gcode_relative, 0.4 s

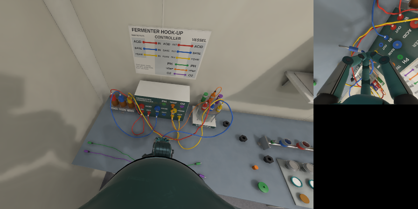R 370 -34 122, 72 -9 -68, 67 -15 73, 0, tips 0 -4 154, 7 4 154, -6 4 154. Base. Camera 105 -1 815, 61 -1 -79, -1 -100 0

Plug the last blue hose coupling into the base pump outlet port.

G91 G1 X1.9 Y9.1 Z7.7 A-10.1 B1.2 C12.7 S31.7
